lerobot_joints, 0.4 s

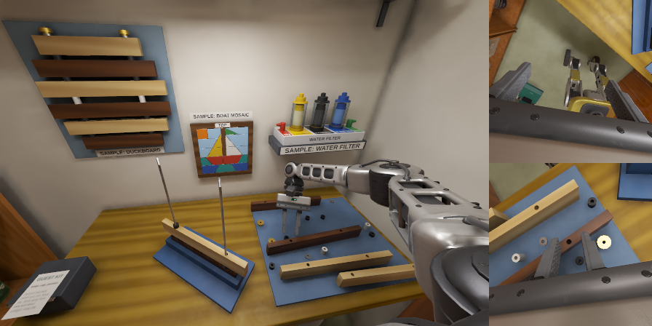R joints 65 61 -86 64 113 -96 -138, 373 -397 94, -44 42 -80, 69 73 0, 31. L joints 128 55 -89 113 -56 110 -116, 329 219 446, 0 0 -100, 0 -100 0, 110. Torso joints 479. Base. Head -32 29. Camera 116 -48 579, 74 -47 -48, -53 -85 0
{"right_j1.pos": 65.2, "right_j2.pos": 61.5, "right_j3.pos": -86.3, "right_j4.pos": 63.7, "right_j5.pos": 113.2, "right_j6.pos": -95.7, "right_j7.pos": -138.1, "right_grip.pos": 28, "left_j1.pos": 127.5, "left_j2.pos": 54.7, "left_j3.pos": -88.9, "left_j4.pos": 112.8, "left_j5.pos": -56.2, "left_j6.pos": 109.6, "left_j7.pos": -115.6, "left_grip.pos": 100, "t1.pos": 478.7, "forward.pos": 0.0, "left.pos": 0.0, "turn_left.pos": 0.0, "pan.pos": -32.1, "tilt.pos": 28.7}

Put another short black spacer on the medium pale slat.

{"right_j1.pos": 62.7, "right_j2.pos": 50.4, "right_j3.pos": -86.6, "right_j4.pos": 43.0, "right_j5.pos": 110.4, "right_j6.pos": -97.2, "right_j7.pos": -149.9, "right_grip.pos": 28, "left_j1.pos": 127.5, "left_j2.pos": 54.7, "left_j3.pos": -88.9, "left_j4.pos": 112.9, "left_j5.pos": -56.2, "left_j6.pos": 109.6, "left_j7.pos": -115.5, "left_grip.pos": 100, "t1.pos": 478.7, "forward.pos": 0.0, "left.pos": -0.1, "turn_left.pos": 0.0, "pan.pos": -32.1, "tilt.pos": 28.7}
